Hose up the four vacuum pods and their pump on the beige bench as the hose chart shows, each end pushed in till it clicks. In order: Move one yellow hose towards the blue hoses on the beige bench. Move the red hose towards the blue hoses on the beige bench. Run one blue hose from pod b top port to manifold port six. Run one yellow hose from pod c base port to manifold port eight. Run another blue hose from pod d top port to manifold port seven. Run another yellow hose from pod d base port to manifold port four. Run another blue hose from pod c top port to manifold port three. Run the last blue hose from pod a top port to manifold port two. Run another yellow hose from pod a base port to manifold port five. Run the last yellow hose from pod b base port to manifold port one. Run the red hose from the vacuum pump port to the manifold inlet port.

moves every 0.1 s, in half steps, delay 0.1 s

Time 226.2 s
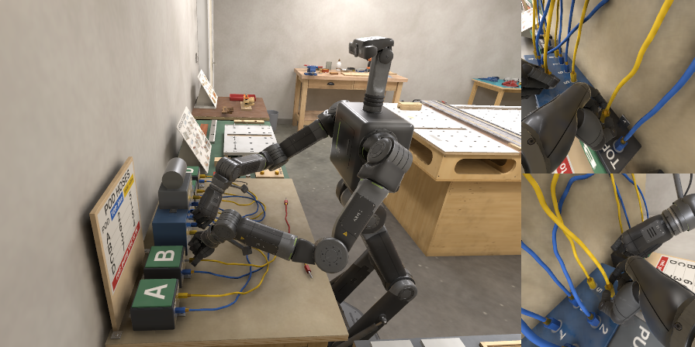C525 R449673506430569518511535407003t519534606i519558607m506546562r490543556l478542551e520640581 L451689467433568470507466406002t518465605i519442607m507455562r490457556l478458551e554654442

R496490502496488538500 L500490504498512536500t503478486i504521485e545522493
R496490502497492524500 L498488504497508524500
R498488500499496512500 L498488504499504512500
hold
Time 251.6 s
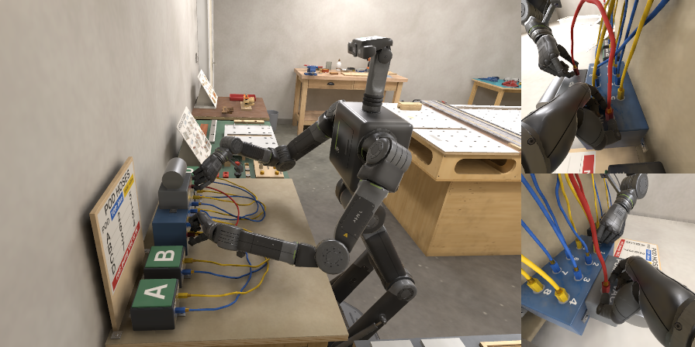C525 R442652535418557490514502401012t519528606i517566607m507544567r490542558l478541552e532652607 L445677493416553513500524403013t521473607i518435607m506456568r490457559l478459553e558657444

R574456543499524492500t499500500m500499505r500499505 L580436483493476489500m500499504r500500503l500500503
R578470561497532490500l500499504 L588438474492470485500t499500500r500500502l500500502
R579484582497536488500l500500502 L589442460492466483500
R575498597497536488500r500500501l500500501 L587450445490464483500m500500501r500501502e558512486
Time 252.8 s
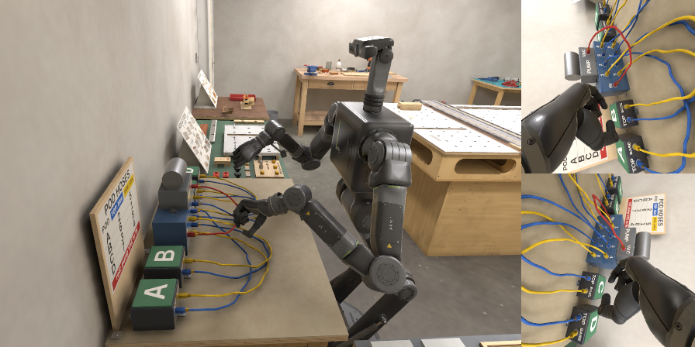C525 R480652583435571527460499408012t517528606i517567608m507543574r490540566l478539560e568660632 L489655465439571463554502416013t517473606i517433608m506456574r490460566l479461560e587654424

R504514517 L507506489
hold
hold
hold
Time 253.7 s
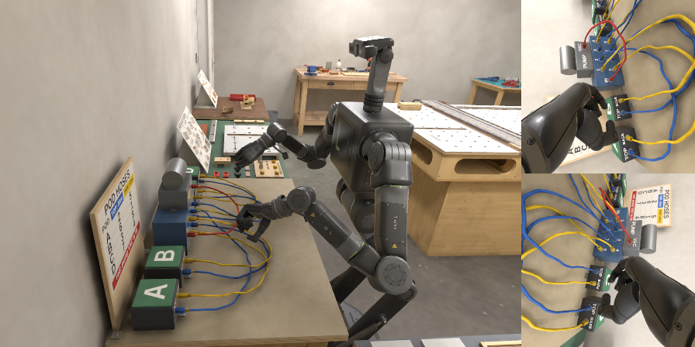C525 R482656588437572530457500410012t517528606i517567608m507543574r490540566l478539560e574660634 L492656461443572461557500418013t517473606i517433608m506456574r490460566l479461560e590654423

L498500500
hold
hold
hold
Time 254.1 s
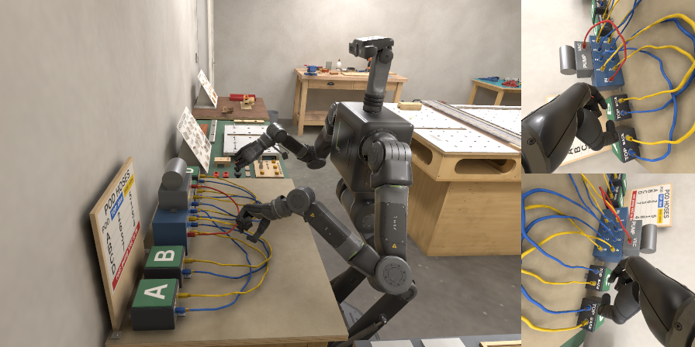C525 R482656588437572530457500410012t517528606i517567608m507543574r490540566l478539560e573660634 L492656461443572461557501418013t517473606i517433608m506456574r490460566l479461560e590654423

hold
hold
hold
hold
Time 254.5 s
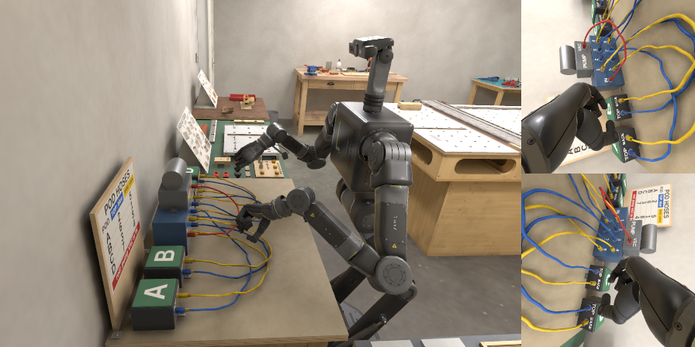C525 R482656588437572530457500410012t517528606i517567608m507543574r490540566l478539560e573660634 L492656461443572461557501418013t517473606i517433608m506456574r490460566l479461560e590654423

done
